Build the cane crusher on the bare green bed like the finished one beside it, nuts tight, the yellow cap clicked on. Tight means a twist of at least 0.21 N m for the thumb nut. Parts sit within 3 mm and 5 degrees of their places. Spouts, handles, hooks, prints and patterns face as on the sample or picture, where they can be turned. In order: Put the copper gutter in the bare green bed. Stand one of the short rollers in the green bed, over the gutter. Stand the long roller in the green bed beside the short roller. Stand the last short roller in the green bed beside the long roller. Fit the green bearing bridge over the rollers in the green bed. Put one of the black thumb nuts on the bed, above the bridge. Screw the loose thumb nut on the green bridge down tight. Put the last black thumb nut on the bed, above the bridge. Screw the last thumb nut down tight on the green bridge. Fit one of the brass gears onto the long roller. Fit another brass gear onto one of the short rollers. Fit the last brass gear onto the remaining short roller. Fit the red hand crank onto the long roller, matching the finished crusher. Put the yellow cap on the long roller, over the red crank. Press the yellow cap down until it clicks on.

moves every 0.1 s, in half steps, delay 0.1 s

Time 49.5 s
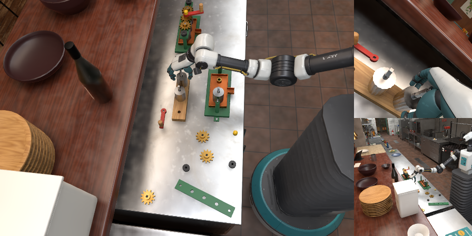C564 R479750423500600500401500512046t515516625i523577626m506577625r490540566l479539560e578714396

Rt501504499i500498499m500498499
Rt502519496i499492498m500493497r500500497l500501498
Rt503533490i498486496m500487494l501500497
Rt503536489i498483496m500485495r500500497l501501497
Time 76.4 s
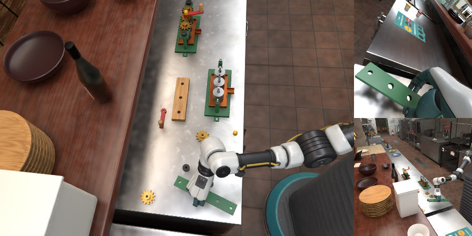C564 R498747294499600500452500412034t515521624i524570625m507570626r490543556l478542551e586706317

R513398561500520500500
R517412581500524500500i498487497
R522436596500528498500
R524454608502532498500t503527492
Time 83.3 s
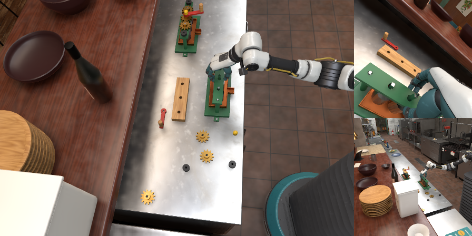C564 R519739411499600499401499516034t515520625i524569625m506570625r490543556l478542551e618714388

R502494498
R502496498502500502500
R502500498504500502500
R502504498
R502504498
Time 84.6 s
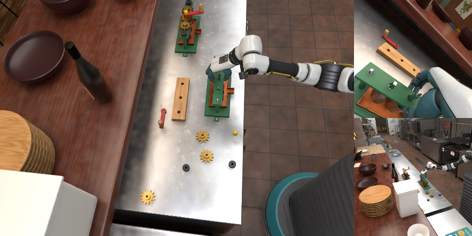C564 R519740411499600506401498515034t515520625i523569625m506570625r490543556l478542551e618715386

R502498498
R502500498
R502500498
hold
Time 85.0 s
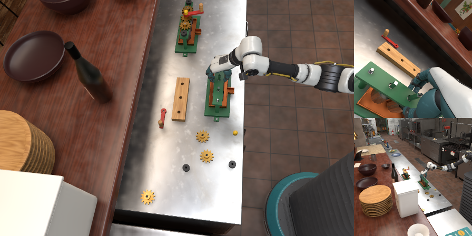C564 R519741411499600506401498515034t515520624i523569625m506570626r490543556l478542551e618716386

hold
R502496498t503523494i499489497m500489496
Rt501508499i500496499m500496499
Rt500499500i500501500m500501500
Rt500497500i500503500m500503500
Rt500496500i500505500m500505500
Rt501494500i500509500m500509500r500500503l500498504
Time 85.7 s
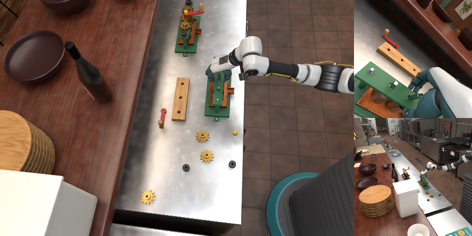C564 R519741411499600506401498515040t514517625i524572625m507572626r490543556l478542551e618716386

Rt501496500i500506500m500506500r500499504l500499503
Rt501499500r500498507l501498506
Rt500501500r500499504l501499504
Rr500501503l501499504
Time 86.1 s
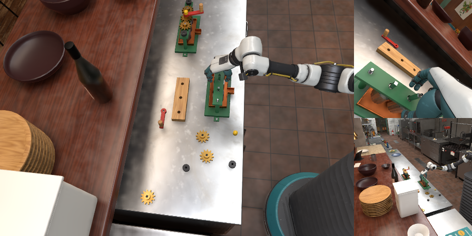C564 R519741411499600506401498515051t515513625i524579625m507579626r490541562l478539556e618716386

Rt500501500r500500502
Rr500500502l500500502
hold
Rr500499501
R502490498r500499501
R502480498
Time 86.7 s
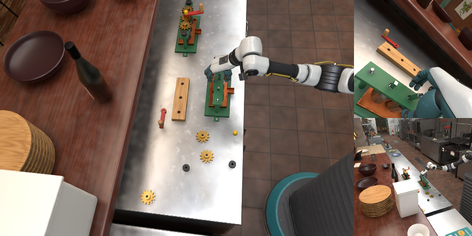C564 R519741411499600506401498515050t515514625i524578625m507579626r490541565l478539560e618716386

R503462492500498502500
R504442483500496502500
R508440459499488508500t500504499i500498500m500498499
R512454422498480516500t500512498i500494499m500494498r500500499l501500498
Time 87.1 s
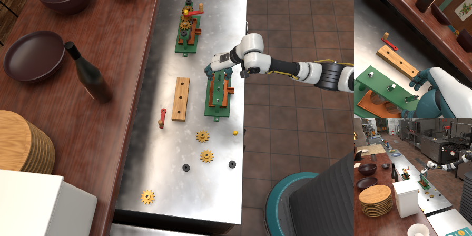C564 R519733409498600506401497513049t515514625i524578625m507579626r490540566l478539560e618714388

R517474396496472523500t500505500i500498500m500497500r500500501l501500500
R518484383497468525500t501511498i499494499m499493499r500500498l500500498
R517490379497466525500t500495501i500501501m500501501r500500501l500500501
R515494378496466521500
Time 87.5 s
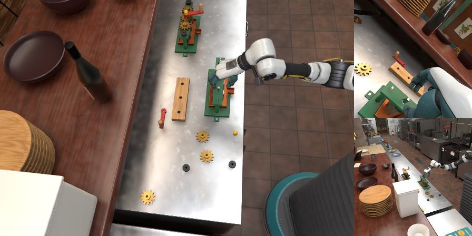C564 R521729389482598502402482494033t516525623i523573625m506572625r490540565l479539558e628718389

R515494378497468512500
R513496378499468506500i500501500
R509498380502468498500
R509500378503468492500
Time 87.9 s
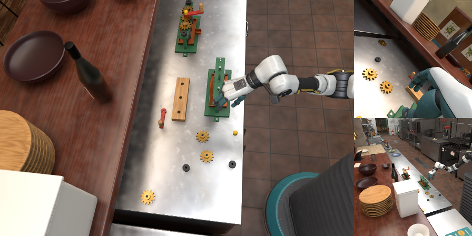C564 R524728365474597497407474473043t515518624i524575626m507575625r490540566l479539560e627728376

R507504379506468483500
R507510379508468479500
R508522385510470477500
R508542390510472477500
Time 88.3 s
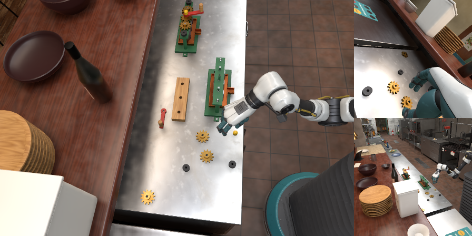C564 R526730342486599496413486453043t515518624i523576626m507576625r490540566l479539560e614733349

R509568411508478479500
R505590435504484485500
R504598463503490492500
R504590483
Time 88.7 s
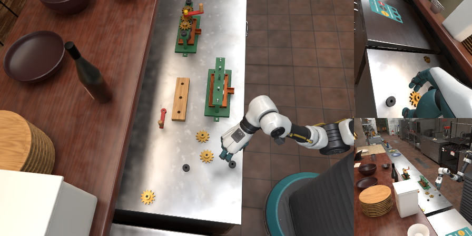C564 R527745326499600500420499440043t515518624i523576626m507576625r490540566l479539560e615735332

R503570494
R502546498
R502524498
hold
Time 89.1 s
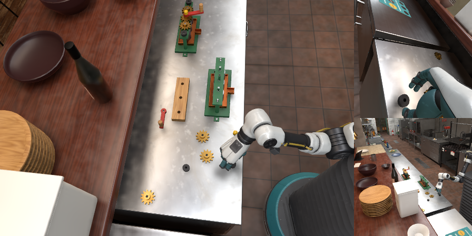C564 R527758325500600500420500439043t515518624i523576626m507576625r490540566l479539560e619737331

hold
hold
R502502500
R500510500
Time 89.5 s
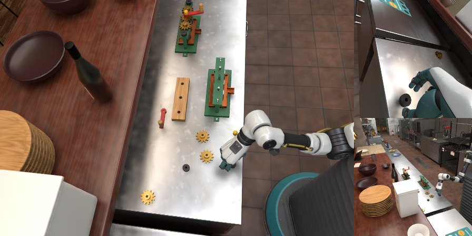C564 R527759325499600500420500440043t515518624i523576626m507576625r490540566l479539560e619737331

R500520500500500498500
R500524500
R502522500
R502516498
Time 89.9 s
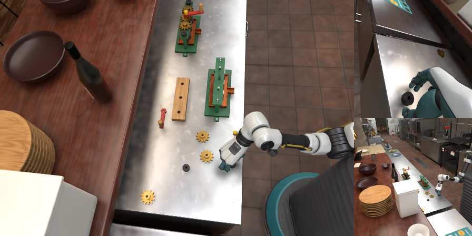C564 R527764325501600500420501440043t515518624i523576626m507576625r490540566l479539560e620737332

hold
R502498498
hold
Rt500513500i500487500m500488500
hold
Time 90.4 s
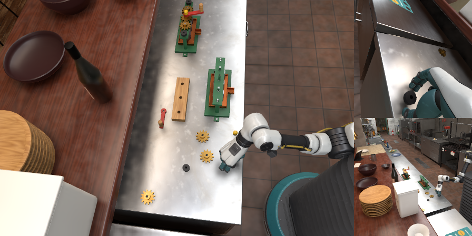C564 R527765325500600500420500440042t515518625i523575626m507575625r490540566l479539560e620737332

Rt500512500i500486500m500487500
Rt500500499i500498500m500494500
Rt501507498i499495498m500497498
Rt502522493i498490496m499493496r500500497l500500498
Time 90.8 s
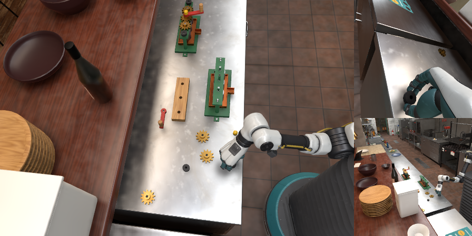C564 R527765325500600500420500440024t515525625i524564626m507563626r490540566l479539560e620737332

Rt503533487i498485494m499488493l501500497
Rt504535486i498483494m499486494r500500497
Ri497481493r500500497l501501497
Rt504532487m499486494r500500497
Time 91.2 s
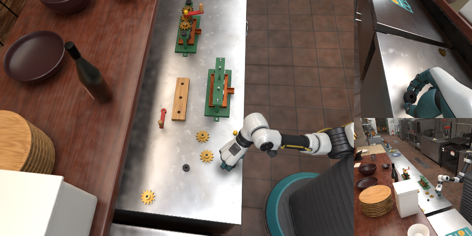C564 R527765325500600500420500440020t515529624i524564626m506563625r490540563l479539557e620737332

Rr500500497l500500498
Rr500500497l500500498
hold
Rr500501497l500501498
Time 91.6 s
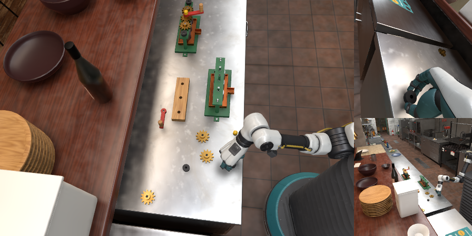C564 R527765325500600500420500440020t515529624i523564626m505562625r490540559l479540554e620737332

R502488498
R502476500
R499458510500498502500r500501499l500501499
R495446529500496500500
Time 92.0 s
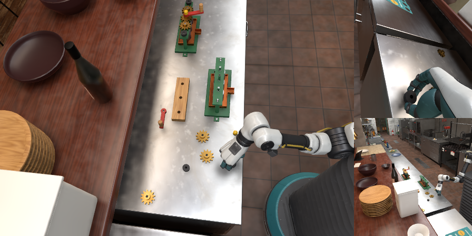C564 R527760326500600500421500439020t515529624i523564626m505562625r490541557l478541552e619737333

R490440555500492500500
R488436578500490500500r499501499l500501499
R486434592500490500500
R486434592500488500500
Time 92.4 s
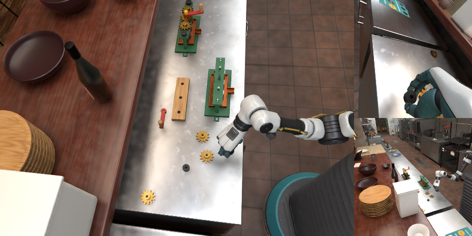C564 R524750340500600500424500435020t515529624i523564626m505562625r490542556l478542551e613732349

R484436594500488500500
R484440596500488500500
R483446600500488500500
R483452602500488500500
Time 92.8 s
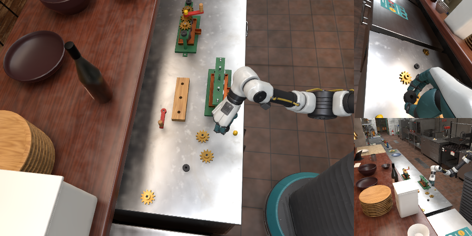C564 R521739359500600500430500428020t515529624i523564626m505562625r489542556l478542551e607722368

R483458604500486500500
R483464602500486500500
R485474590500488502500
R489484570500492502500
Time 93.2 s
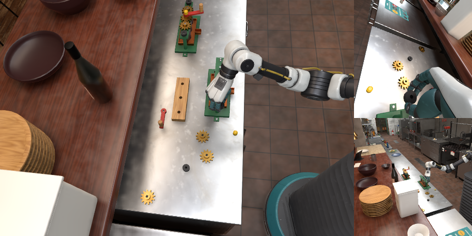C564 R517732380500600500437500422020t515529624i523564626m505562625r489542556l478542551e602709378

R494500541
R500510518502498500500
R502510504
hold
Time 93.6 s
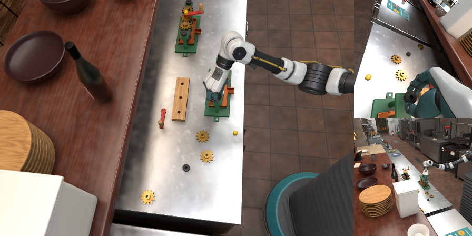C564 R516734386500600500439500421020t515529624i523564626m505562625r489542556l478542551e600706379

hold
Rt503532487r500501500
hold
R502498496
R503502494
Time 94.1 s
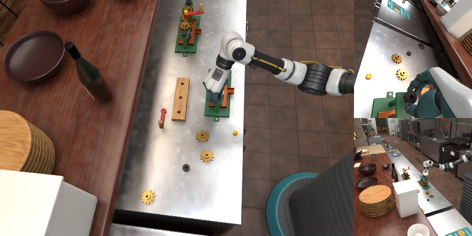C564 R516734386500600500439500421020t514529624i523564626m505562625r490543556l478542551e600706379

R503506494
R504508496
R502508498
R502508498
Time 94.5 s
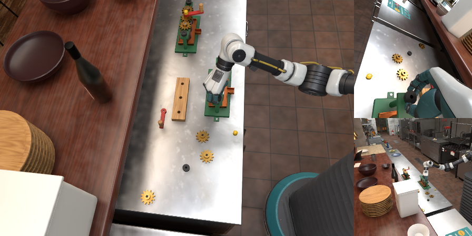C564 R516736385500600500439500421020t514529624i523564626m505562625r490543556l478542551e600707379

R502506498
hold
hold
hold
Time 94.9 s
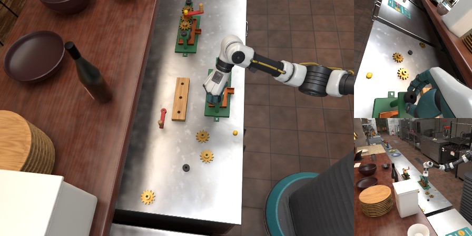C564 R516737385500600500439500421020t514529624i523564626m505562625r490543556l478542551e601707379

R502496498500538500500
R502496498500578500500
R504496498500600500500
R502496498500602500500
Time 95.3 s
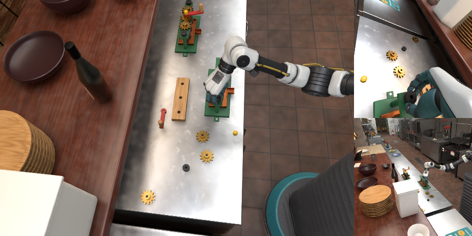C564 R516737385500600500416500445020t514529624i523564626m505563625r490543556l478542551e609714380

R502496498502602500500
R502496498502602502500
R502498498502602502500
R500498498500602500500
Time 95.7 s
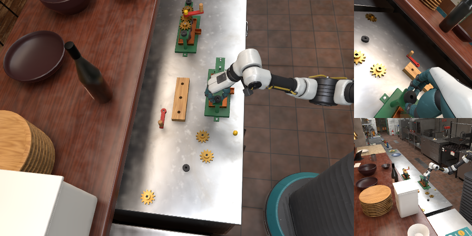C564 R516737385500600500401500511020t514529624i523564626m505562625r490543556l478542551e611724369

R500496498500602500500
R500496498500604498500
R500498498502602498500
R500498498502596498500t504525491i498486495m500490495
